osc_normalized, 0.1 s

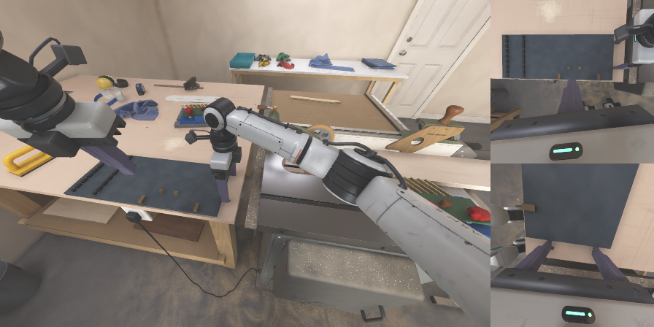R 503 54 933, -1 -1 -100, 99 -15 0, 103. L 408 260 1113, 31 0 -95, 0 -100 0, 0. Base. Head 0 44. Camera 152 0 1373, 72 0 -69, 0 -100 0

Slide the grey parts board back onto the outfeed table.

[0.007, 0.049, -0.005, 0.000, 0.000, 0.000, -0.62, 0.000, 0.000, 0.000, 0.000, 0.000, 0.000, 0.99, 0.000, 0.000, 0.000, 0.000, 0.000]
